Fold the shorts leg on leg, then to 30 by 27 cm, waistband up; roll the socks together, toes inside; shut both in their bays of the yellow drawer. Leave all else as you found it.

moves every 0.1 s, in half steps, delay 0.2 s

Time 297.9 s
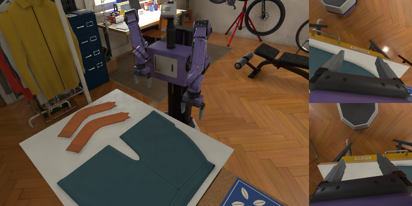C537 R473669528500600500582500443094e458578602 L543673450500600500582500443094e562580523

hold
E509498
E531491
E563482
E598472
E626464
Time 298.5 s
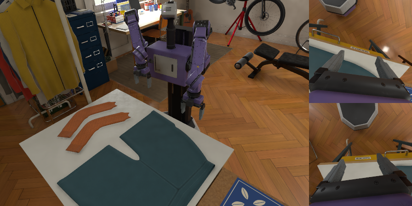C537 R473669528500600500582500443094e458578602 L543673450500600500582500443094e562580523

E643459
E647458
E637461
E615467
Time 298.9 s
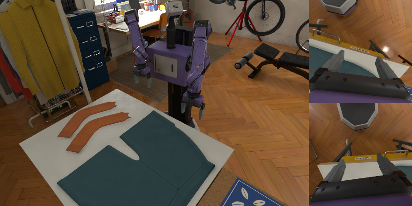C537 R473669528500600500582500443094e458578602 L543673450500600500582500443094e562580523

E583476
hold
hold
hold
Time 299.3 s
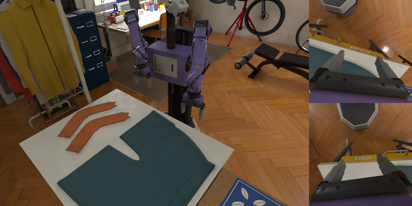C537 R473669528500600500582500443094e458578602 L543673450500600500582500443094e562580523

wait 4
R500498500 L500498500
R500490500e500490500 L500488500e500490500
R500474500e500474500 L500474500e500474500
R500456500e500458500 L500456500e500458500
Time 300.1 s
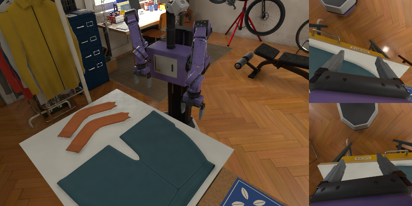C537 R473669528500600500582500443094e458578602 L543673450500600500582500443094e562580523

R500440500e500448503 L500442500e501446501
R500434500e501442504 L500434500e501442504
R500432500e501442504 L500432500e501440504
R501438501e500442503 L500436500e500442503
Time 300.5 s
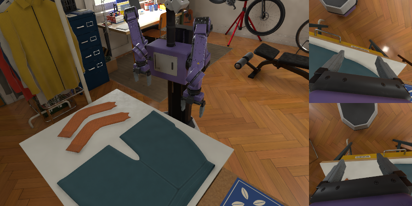C537 R473664527500600500582500443094e458573602 L543667450500600500582500443094e562575523

R501440501e499442501 L500440500e501442501
R500444500e500442500 L500444500e500442500
R500442500e500442500 L500442500e500442500
R500446500e501442499 L500446500e500442500
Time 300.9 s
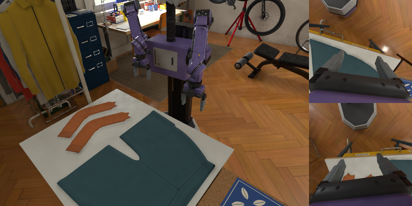C537 R473653528500600500582500443094e458564603 L543657450500600500582500443094e562566524

R500444500e500442500 L500444500e500442500
R500444500e500442500 L500444500e500442500
R499446501e499442499 L500446500e499442499
R499458501e499446496 L500458500e499446496
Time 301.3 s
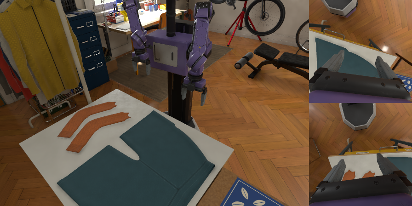C537 R473644527500600500582500443094e458555603 L543648450500600500582500443094e562557524

R500474500e499462496 L500474503e499462496
R500488500
L500496500
hold
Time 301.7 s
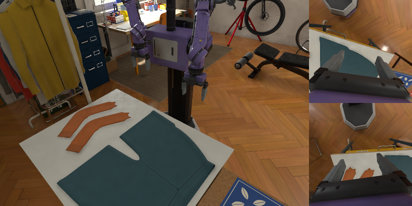C537 R473637528500600500582500443094e458546602 L543641450500600500582500443094e562548523

hold
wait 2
E495501
E478504
E450509
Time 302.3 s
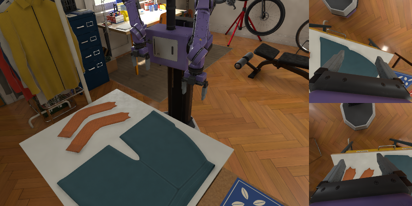C537 R473637528500600500582500443094e458546602 L543640450500600500582500443094e562548523

E417514
E386520
E362524
E346527
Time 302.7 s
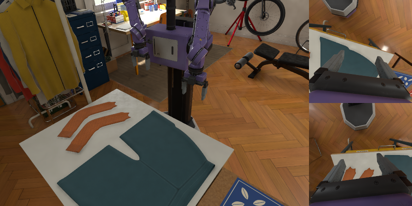C537 R473637528500600500582500443094e458546602 L543640450500600500582500443094e562548523

E339528
E341527
E354525
E375521
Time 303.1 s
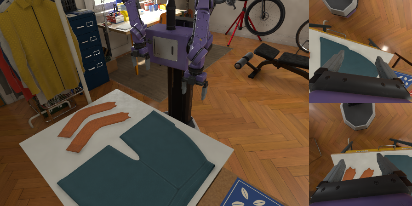C537 R473637527500600500582500443094e458546602 L543640450500600500582500443094e562548523

E404516
E438511
hold
hold
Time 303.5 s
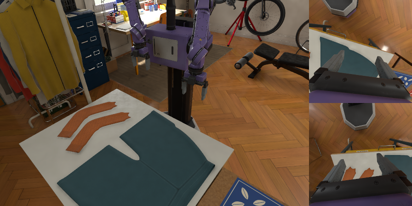C537 R473637528500600500582500443094e458546602 L543640450500600500582500443094e562548523

hold
hold
hold
hold
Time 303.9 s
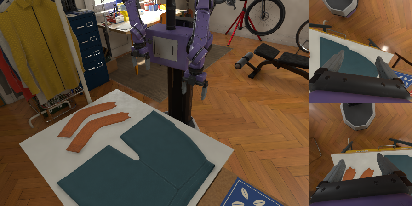C537 R473637528500600500582500443094e458546602 L543640450500600500582500443094e562548523

hold
B500500503
B500500509
B500500518
B500500527
L503500501 B500500535
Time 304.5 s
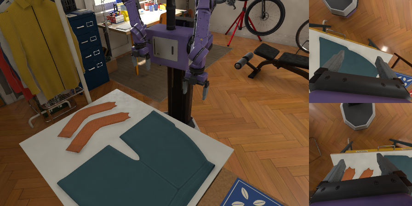C537 R475637526500600500584500445094e458546600 L547640451500600500584500445094e563548524

R502500499 B500500543
B500500550
B500500557
L503500501 B500500563
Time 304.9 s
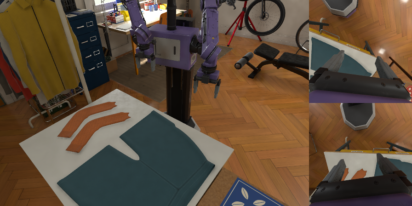C537 R484637520500600500589500455094e458546591 L564640454500600500589500455094e572548528

R503500501 B500500569
B500500573
B500500578
B500500581
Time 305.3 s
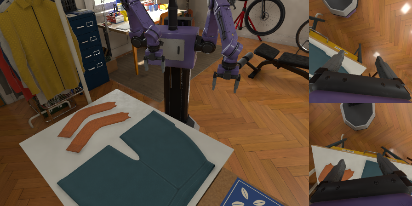C537 R497637513500600500596500471094e459546581 L588640461500600500596500471094e581548535

B500500584
B500500585
L500498502 B500500587
B500500587
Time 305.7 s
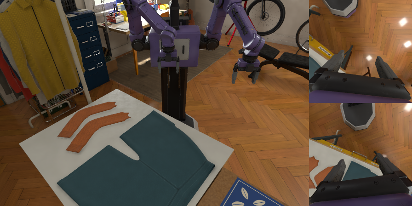C537 R521637507500600500600500497094e467546561 L622640481500600500600500497094e597548552

B500500586
B500500583
L500500500 B500500580
B500500577
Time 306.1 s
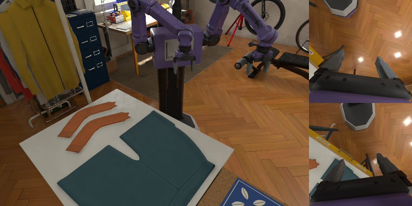C537 R540637507500600500598500519094e475546550 L645640504500600500598500519094e604548566

B500500573
B500500568
B500500562
B500500556
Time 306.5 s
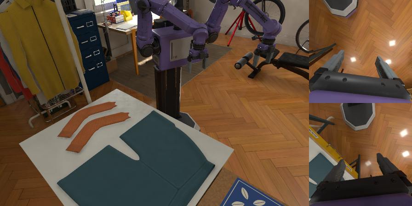C537 R562637512500600500591500542094e489546536 L664640534500600500591500542094e610548587

B500500548
L498500499 B500500541
B500500533
L498500496 B500500525
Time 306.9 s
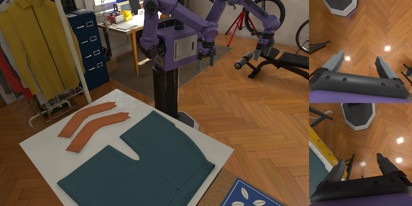C537 R574637518500600500583500555094e499546531 L671640554500600500583500555094e610548598

R498500499 B500500516
R497500498 L498498496
B504500501
B511500499
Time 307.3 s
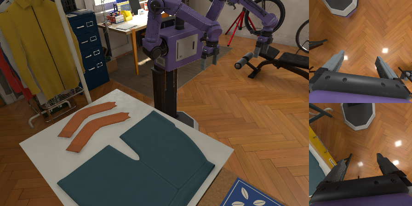C537 R578637520500600500580500560094e502546529 L673640562500600500580500560094e610548602

B521500500
B531500500
B541500500
B549500500
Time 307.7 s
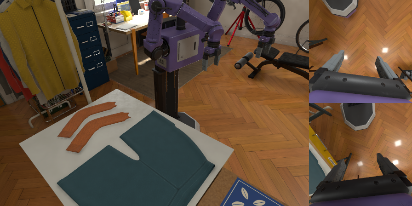C537 R581636514500600500580500559094e507546523 L677640556500600500580500560094e615548596

R502500497 B556500500
B561500499
B566500499
B570500500
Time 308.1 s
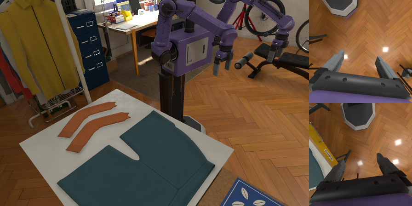C537 R593637498500600500580500559094e516546510 L689640540500600500580500559094e624548583

B572500500
B572500500
B571500500
B569500500
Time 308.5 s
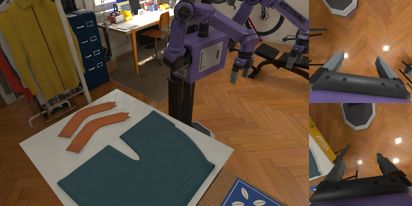C537 R611637475500600500580500559094e533546487 L707640516500600500580500559094e641548560

B565500500
B559500500
B553500500
B545500500
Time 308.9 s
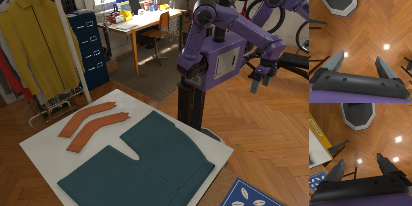C537 R629637449500600500580500559094e554546459 L725640491500600500580500559094e662548532

B537500500
B528500500
L498498503 B518500500
B508500500
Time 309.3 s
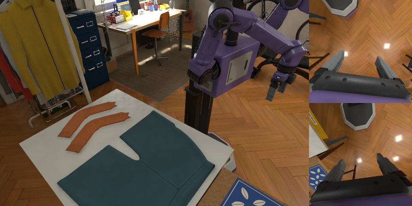C537 R639637436500600500580500559094e563546446 L735640478500600500580500559094e671548519

B501500496
B499500490
B499500482
B500500474
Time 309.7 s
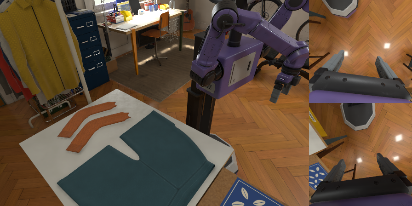C537 R640637435500600500581500559094e564546444 L736640476500600500581500559094e673548517

R501502496 B500500465
L499500497 B500500458
L497498498 B500500451
B500500445
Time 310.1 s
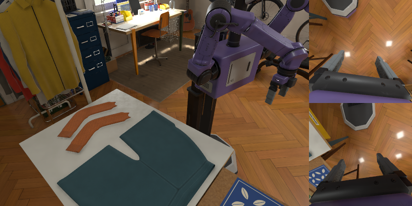C537 R633637431500600500585500552094e560546447 L732640464500600500585500552094e673548512

R498500499 B500500438
L499500497 B500500433
R498500499 B500500428
B500500424
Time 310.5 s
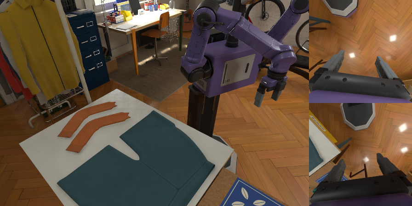C537 R617637425500600500594500535094e547546455 L720640438500600500594500535094e671548495

B500500420
R498500501 B500500418
L498500500 B500500415
B500500414
